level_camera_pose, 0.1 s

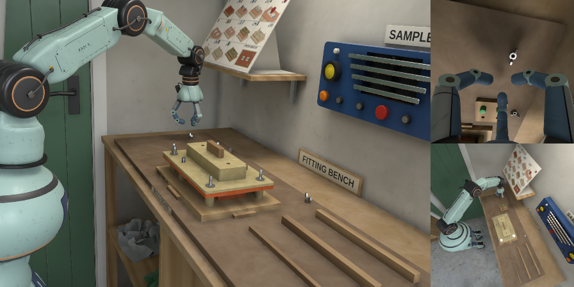R -72 386 1523, 2 100 4, 100 -2 8, 34, tips 0 -25 133, 22 12 133, -22 12 133. Base. Camera 475, 2 29 96, 100 -6 0
R482597631502600504600498508034t500500500i500500500m500500500 B500500500

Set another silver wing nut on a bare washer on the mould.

R483601640503600506600497507034m499500500
